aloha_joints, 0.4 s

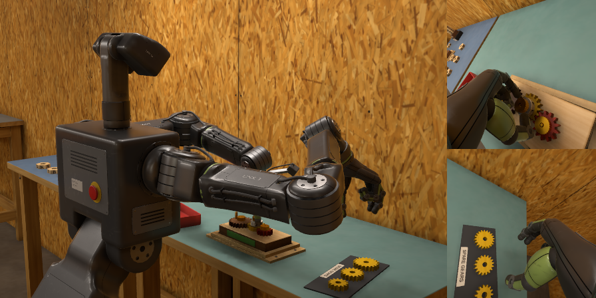R joints 78 85 -61 124 -115 84 -122, 427 -395 1041, 3 -1 -100, 94 -35 4, 67, tips 15 6 124, 24 88 125, 6 88 125, -10 40 66, -21 39 59. L joints 94 -5 -100 88 73 -109 141, 437 -50 926, -2 0 -100, -63 -78 2, 18, tips 17 -24 106, 17 -69 107, 6 -44 74, -10 -41 65, -22 -40 58. Torso joints 400. Base. Camera -696 -1158 1453, 66 72 -20, 74 -67 0
[1.633, -0.090, -1.745, 1.531, 1.267, -1.904, 2.465, 0.18, 0.017, -0.024, 0.106, 0.017, -0.069, 0.107, 0.006, -0.044, 0.074, -0.010, -0.041, 0.065, -0.022, -0.040, 0.058, 1.361, 1.487, -1.070, 2.168, -2.005, 1.458, -2.135, 0.69, 0.015, 0.006, 0.124, 0.024, 0.088, 0.125, 0.006, 0.088, 0.125, -0.010, 0.040, 0.066, -0.021, 0.039, 0.059, 0.400, 0.000, 0.000, 0.000]

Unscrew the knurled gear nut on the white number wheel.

[1.679, 0.191, -1.784, 1.906, 0.973, -1.442, 1.773, 0.19, 0.017, -0.024, 0.106, 0.017, -0.069, 0.107, 0.006, -0.044, 0.074, -0.010, -0.040, 0.066, -0.022, -0.039, 0.059, 1.363, 1.485, -1.068, 2.165, -2.003, 1.462, -2.138, 0.69, 0.015, 0.006, 0.124, 0.024, 0.088, 0.125, 0.006, 0.088, 0.125, -0.010, 0.040, 0.066, -0.021, 0.039, 0.059, 0.399, 0.000, 0.000, 0.000]
